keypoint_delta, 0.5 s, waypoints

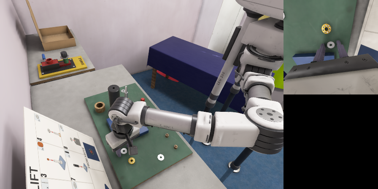R -43 582 325, 0 100 0, -78 0 -63, 38. Base. Camera 606, 3 67 74, 100 -4 0

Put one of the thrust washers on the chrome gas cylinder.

R500502500471499477529499523 B500500500
